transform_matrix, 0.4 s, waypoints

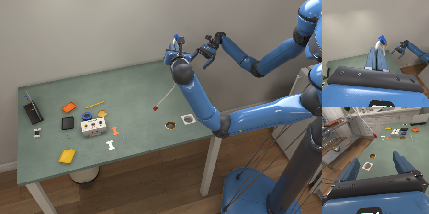R 559 -345 270, 47 82 -31, 87 -50 0, 94. L 640 66 658, 33 -92 -20, -93 -28 -26, 6. Base. Camera 467 1068 1402, 15 -66 -74, -98 -22 0
right matrix: 0.153 0.867 0.474 0.559 0.269 -0.498 0.824 -0.345 0.951 0.002 -0.309 0.270; gripper: 0.094
left matrix: -0.178 -0.925 0.335 0.640 -0.275 -0.280 -0.920 0.066 0.945 -0.256 -0.205 0.658; gripper: 0.006
base: 0.000 0.000 0.000

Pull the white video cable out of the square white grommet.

right matrix: 0.153 0.867 0.474 0.559 0.269 -0.498 0.825 -0.345 0.951 0.002 -0.309 0.270
left matrix: -0.132 -0.874 0.468 0.710 -0.300 -0.415 -0.859 0.114 0.945 -0.254 -0.207 0.659; gripper: 0.000
